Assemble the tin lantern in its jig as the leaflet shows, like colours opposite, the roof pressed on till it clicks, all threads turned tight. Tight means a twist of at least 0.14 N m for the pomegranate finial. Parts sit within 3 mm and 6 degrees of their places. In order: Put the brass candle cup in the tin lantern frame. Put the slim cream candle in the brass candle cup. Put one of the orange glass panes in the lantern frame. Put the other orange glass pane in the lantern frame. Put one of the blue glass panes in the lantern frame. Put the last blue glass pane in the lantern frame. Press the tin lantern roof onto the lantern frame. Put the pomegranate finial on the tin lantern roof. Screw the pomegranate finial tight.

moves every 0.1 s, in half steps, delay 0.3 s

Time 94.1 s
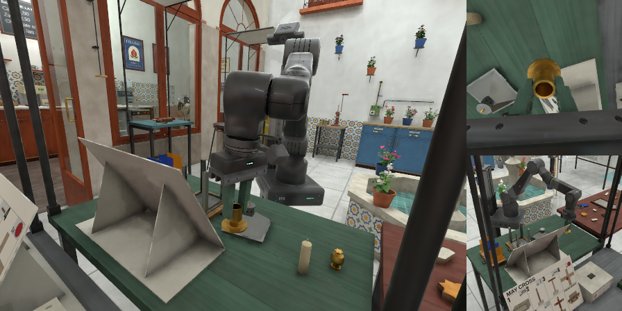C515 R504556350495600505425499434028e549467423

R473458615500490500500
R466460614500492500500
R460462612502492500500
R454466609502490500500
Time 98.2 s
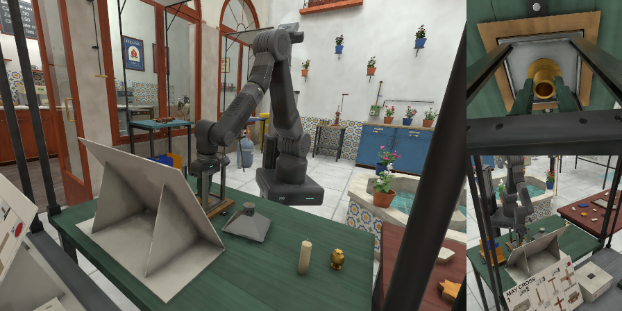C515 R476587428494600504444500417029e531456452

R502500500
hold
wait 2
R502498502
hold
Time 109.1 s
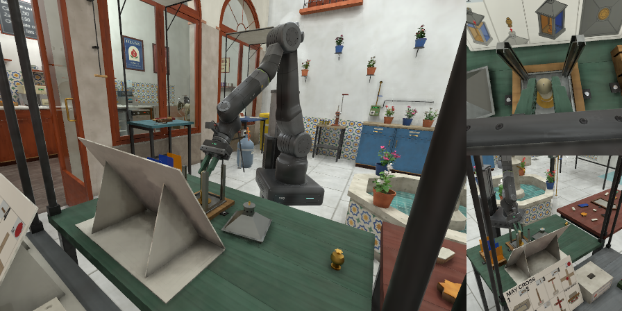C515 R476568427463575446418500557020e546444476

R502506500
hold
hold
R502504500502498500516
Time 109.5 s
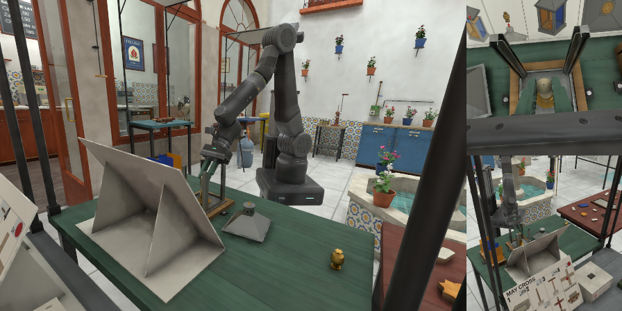C515 R476572427462575445418500557020e541445475

hold
R502502500
hold
hold
hold
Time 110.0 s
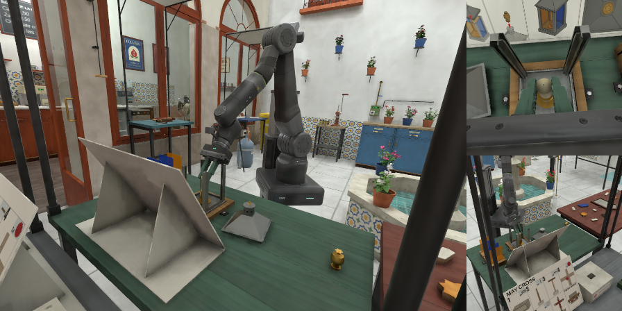C515 R476572427463575445417500556020e541445475

hold
hold
hold
hold
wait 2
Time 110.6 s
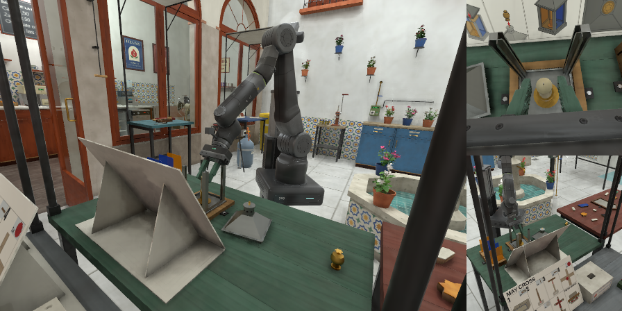C515 R476572427463575446417499556036e541445475

R502486500
R502470500498502500500
R502446502497506504500
R497430506495510507494
R489424516487524514500
R478428528482538519500
R470438541482546521500
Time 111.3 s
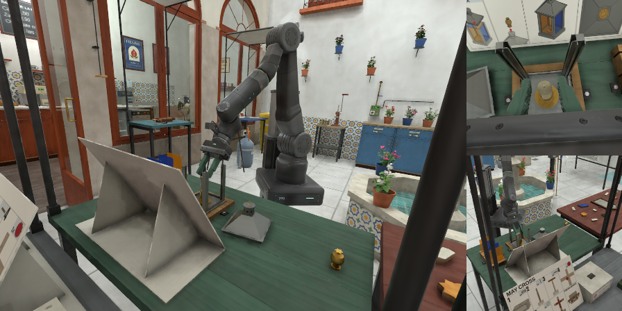C515 R476566427461574445418500557036e547443477

R465450552484550519500
R460460559489554516500
R457466563489556512500
R455474563493556507500
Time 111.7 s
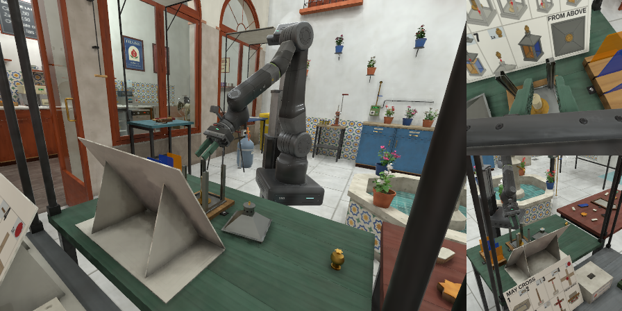C515 R471551433440562450435498576030e561440485

R455482563496556501500
R456490559497552495500
R461498555497550493500
R463504552496548491500
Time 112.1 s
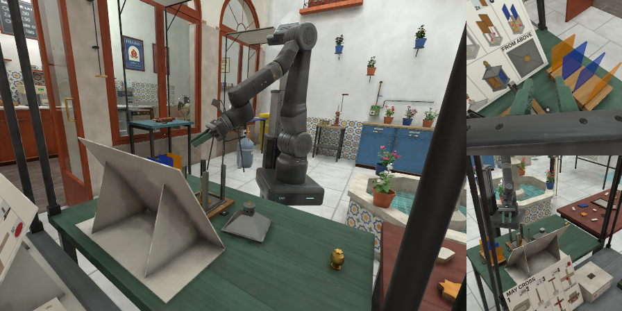C515 R462543446419552475471501596030e564440487

R464508548496546487500
R465512544495544485500
R466520540495542483500
R471526535496538481500
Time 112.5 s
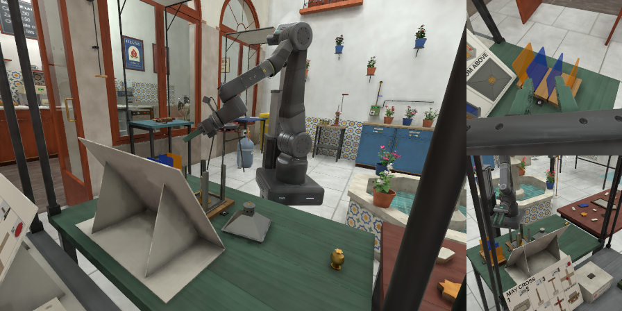C515 R453543459418557506509504599030e558440485

R476528530494534478500
R481528523496528481500
R486528518497522483500
R492522511498514489500
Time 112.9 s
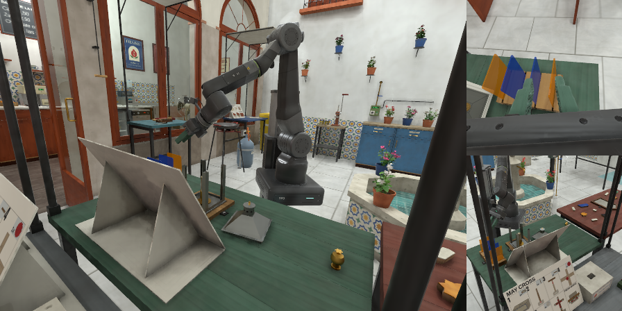C515 R445547468431567528541504591030e547443483

R497512506499506496500
R500504502
R502500500
R502500500500500500500
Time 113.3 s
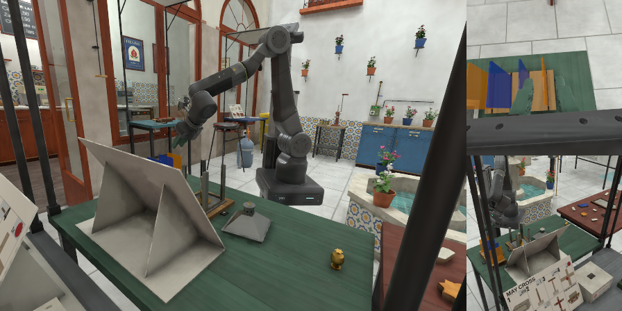C515 R441553472446576536556500583030e537446481

hold
hold
R500504502
R495514503
R491526506
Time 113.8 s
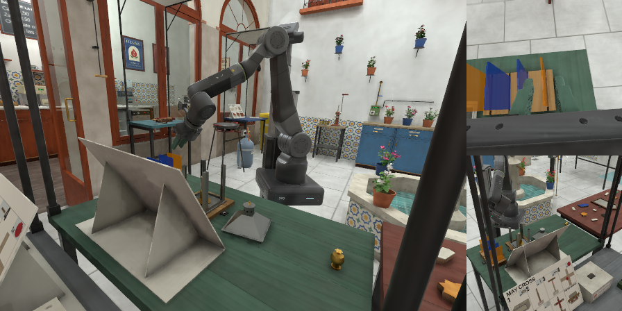C515 R441554472447576536556500583030e536446481

R486536509
R484542511
R486544509
R488536508
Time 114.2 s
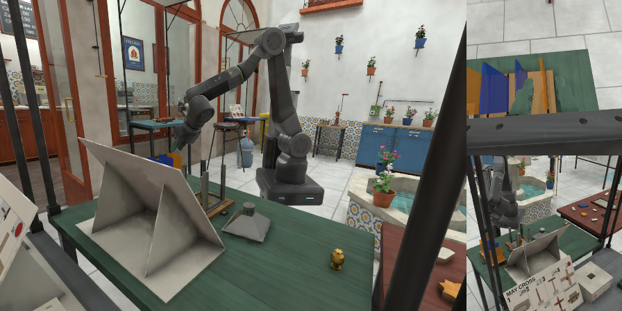C515 R439558473447576536556500583030e533447481

R491528506498500500470
R495520505
R499510504
hold
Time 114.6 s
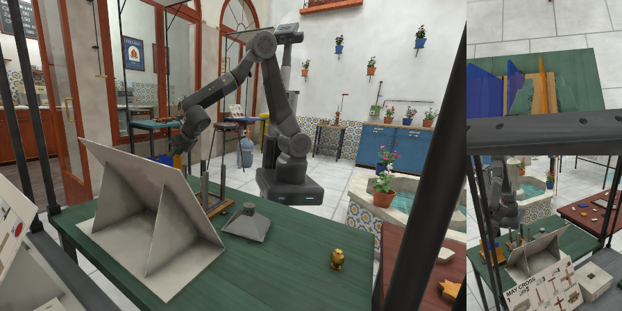C515 R436567475447577536556500583030e525451479

R502500498
hold
hold
hold
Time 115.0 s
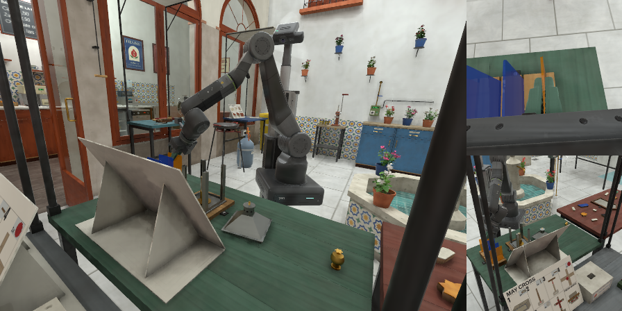C515 R435569476447577536556500583002e523452479

R502494500
R502486500
R502470500
R502454498
R507436497
R513422494
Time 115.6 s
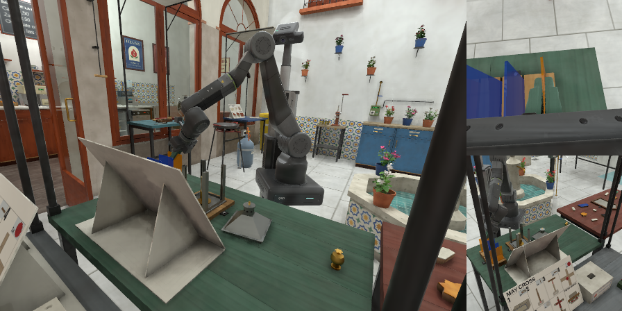C515 R435568476447577536556500583002e523452480

R527410485
R542406474
R554410462
R564420453
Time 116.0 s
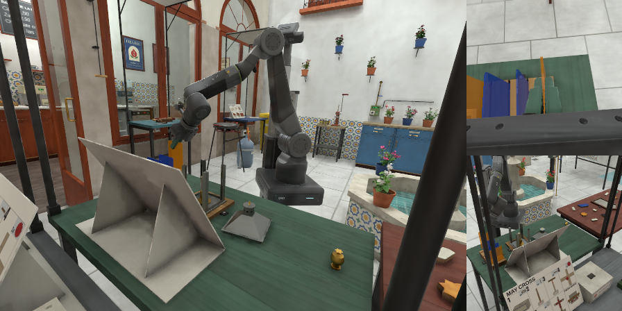C515 R437553475447577536556500583002e532447482

R572432445502500500500
R577440440
R582448436
R586458433
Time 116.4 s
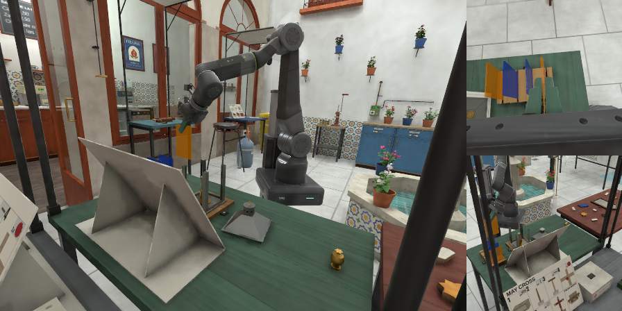C515 R449534466447577536556500583002e550442484

R587474431
R582490433
R566510444
R549524459
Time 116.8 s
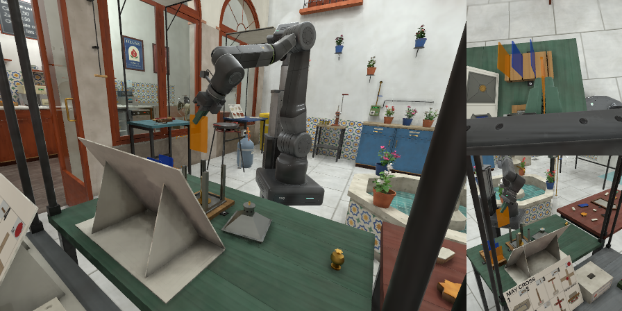C515 R467524452446576536556500583002e563440486

R529526475
R514518489
R505508497
hold
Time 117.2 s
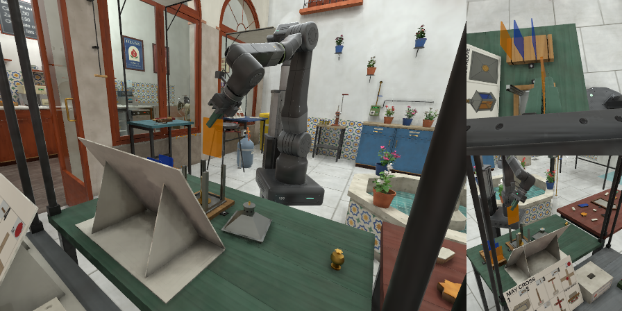C515 R480526441447576536556500583002e565440485

R502500500
hold
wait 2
R502502500
R502510500
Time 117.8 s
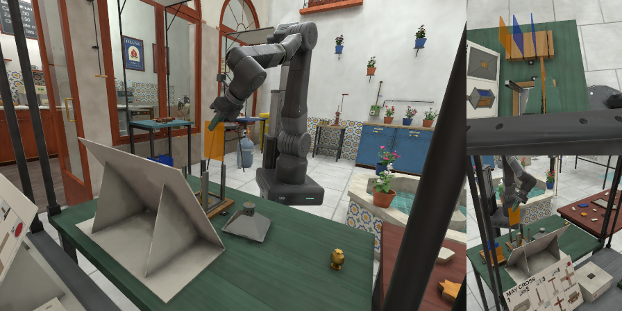C515 R481528440447577536556500583002e564440484

R502520500
R500530500
R500546500
R502562500
R502576500
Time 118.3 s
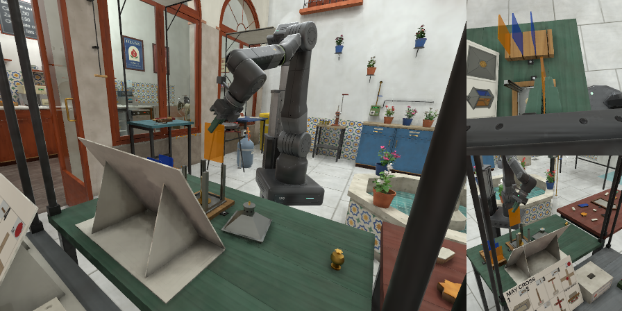C515 R481531440447577536556500583002e563440483

R502586500
R502588500
R502584500
R502568500
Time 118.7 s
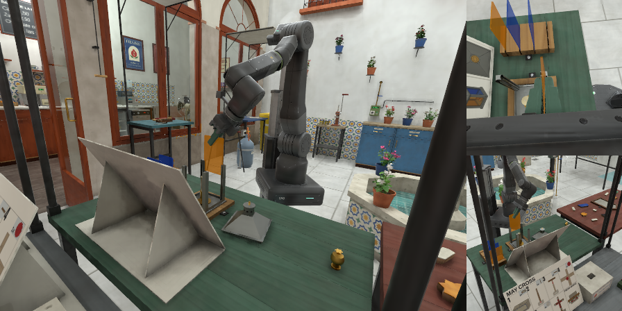C515 R481544440447576536556500583002e558441478

R502550500
R502530500
R502516500
hold
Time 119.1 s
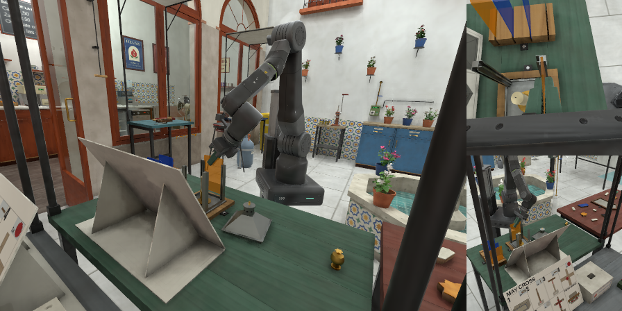C515 R480562440447576536556500583002e548445468

hold
hold
R502502500500500502522
R502500500
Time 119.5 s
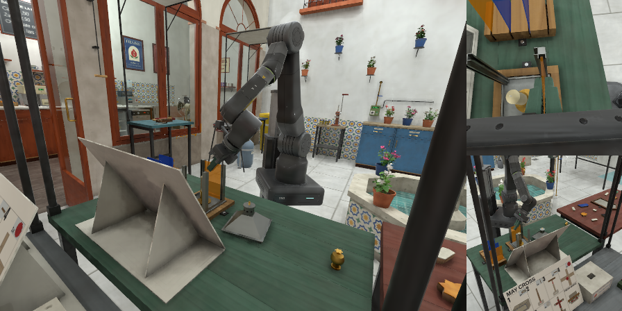C515 R480566440447577536556500583002e545446465

hold
hold
hold
hold
R502498502
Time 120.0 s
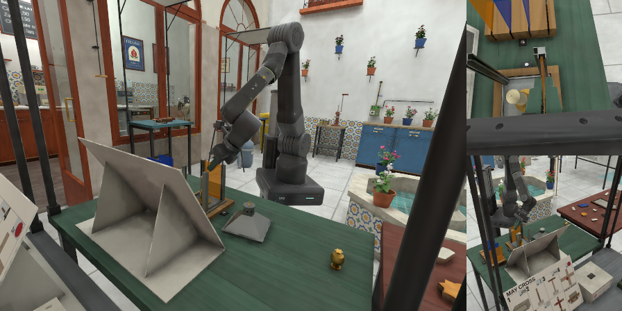C515 R481566440447577536556500583013e545446465

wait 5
R502486500
R500468500
R490444500
R473428501500500500506
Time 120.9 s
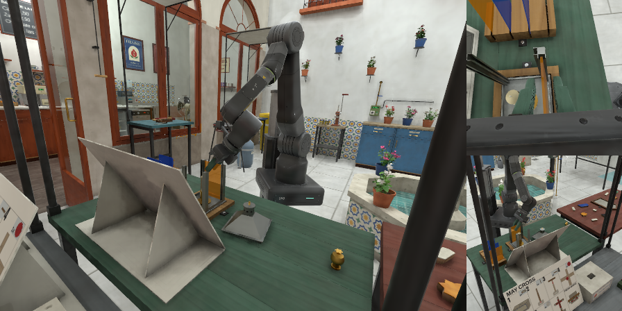C515 R480566440446576536556500583024e545446465

R445426501
R415436498502500502500
R394456498
R386472498502500502500
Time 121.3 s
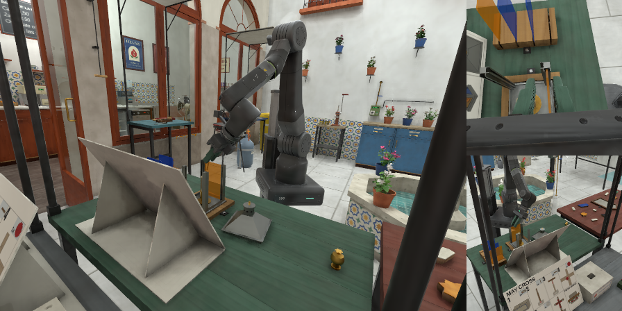C515 R478555440446576536556500583024e550444471

R384488500502500502500
R384500500501500504500
R386512500501500504500
R391522503
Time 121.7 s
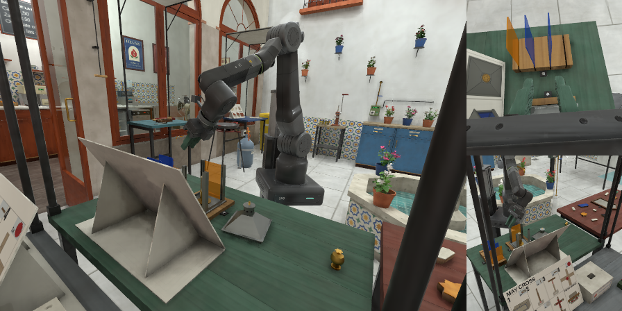C515 R456545440446576537556500583030e543445471

R407534504501498504500
R430538505
R458530504
R481518504
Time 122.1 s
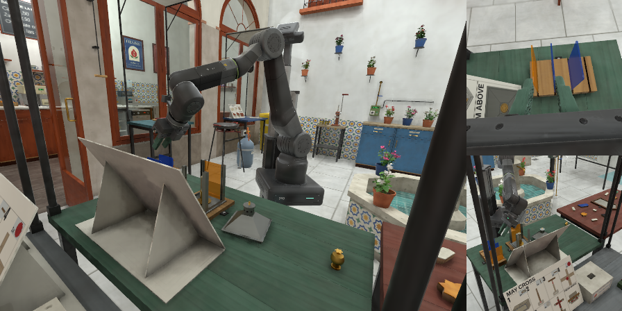C515 R431547440445575538557500582030e526453466

hold
hold
R502500498
hold
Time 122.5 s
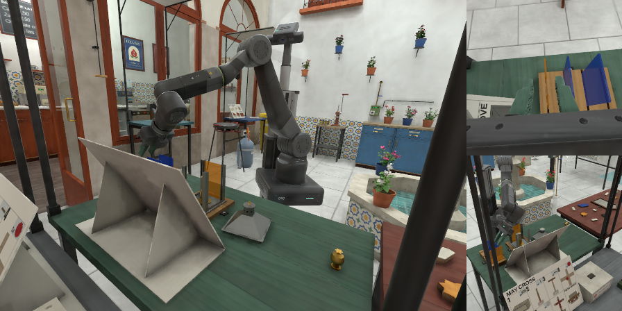C515 R420554441444574538556500583030e517458464

hold
hold
R500504502
R497512506
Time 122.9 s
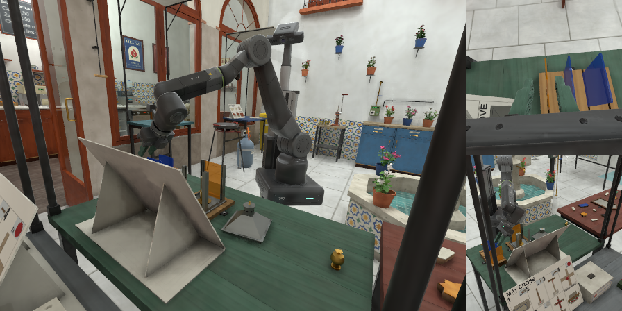C515 R420554441444574537556500583030e517459464

R492524509502502500500
R488536512
R486542511
R486540511
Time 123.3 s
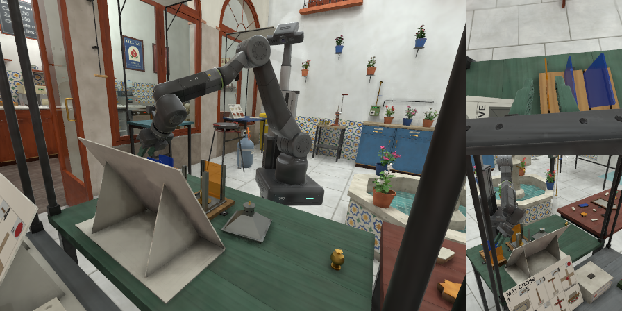C515 R419556442444574538556500583030e516459464

R488534510
R490528508500500500470
R495518505
R499508504
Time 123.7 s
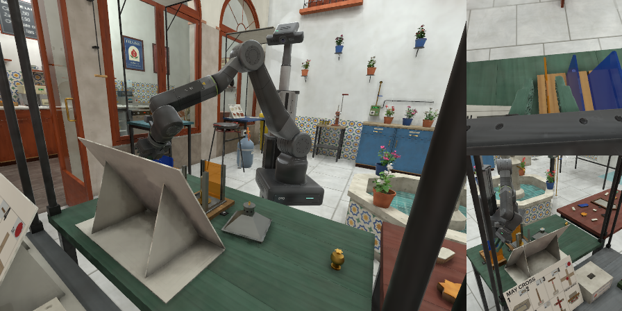C515 R415565444444573539557500582030e511463463

R502502502
hold
R502500500
hold
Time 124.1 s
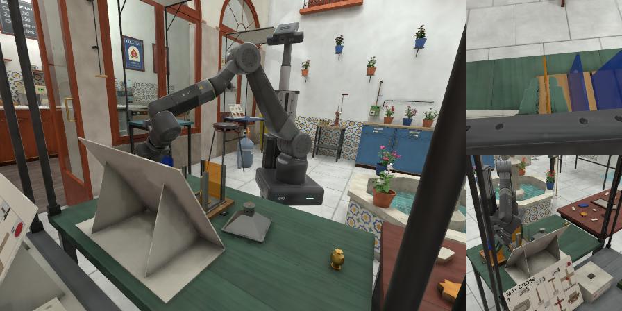C515 R414569445444573539557500582004e508466462

hold
R502494500
R502486500
R502470500
R502454500
R508434500
R515420495
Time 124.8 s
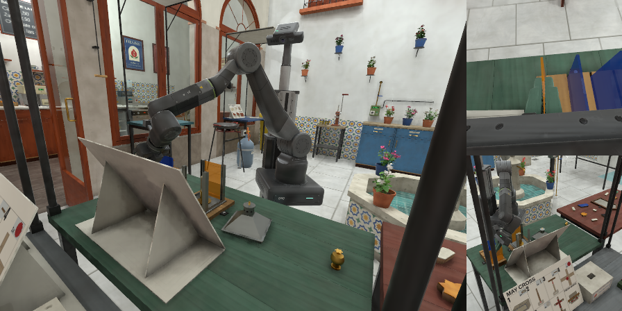C515 R414568445444574539557500582002e508465462

R531408488
R547406479
R565408470
R576416464
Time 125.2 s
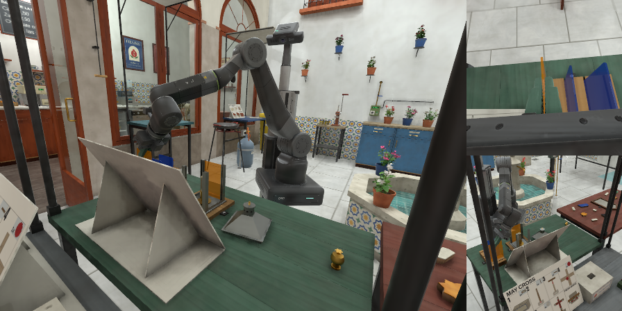C515 R415557445444573539557500582002e515460465

R585426460
R590436456
R592446455500500500500
R597458454
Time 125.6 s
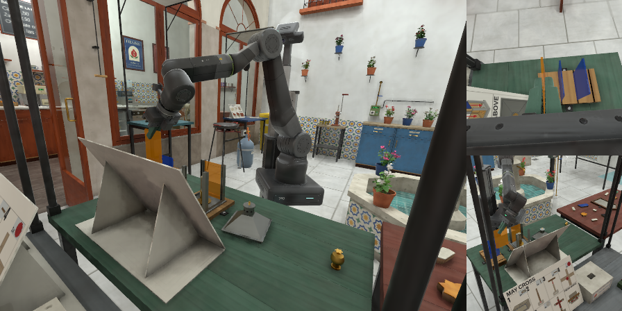C515 R428535438444573538556500583002e529451467

R599476454
R594492457
R576514466
R556528474
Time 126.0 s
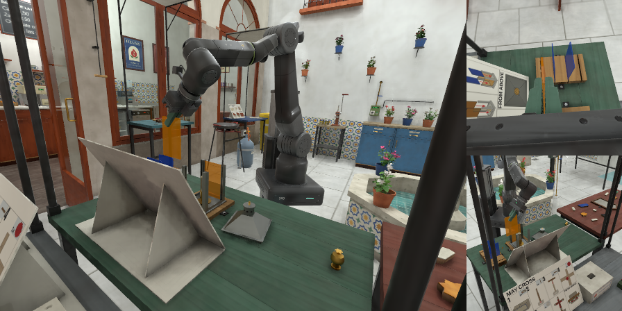C515 R448524428444573538556500583002e543446469

R533528486
R517518495
R506508499
hold
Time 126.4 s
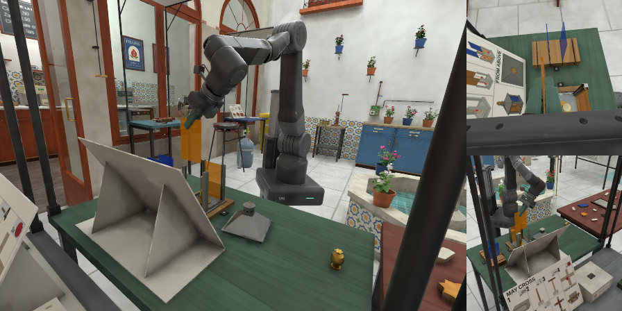C515 R465525421444573538556500583002e549445467

hold
hold
hold
hold
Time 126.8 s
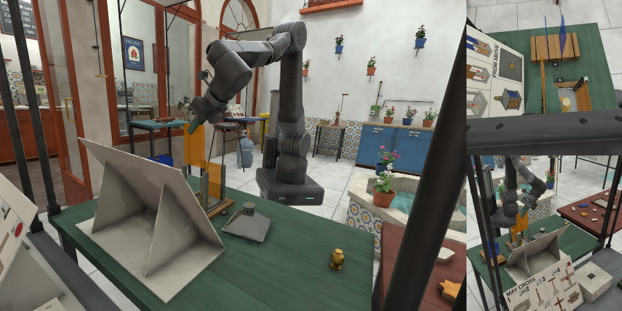C515 R466528420444573538556500583002e549445467

R504496503
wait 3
R502502500
R502508502
R500516502498500500500
R500522502
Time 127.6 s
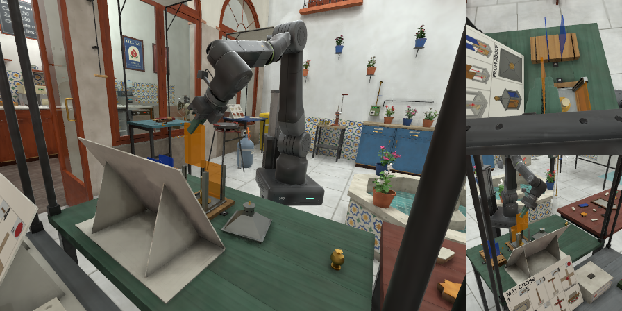C515 R467528420444573538556500583002e549445467

R502532500
R504544501
R504560501
R502570500500498500500
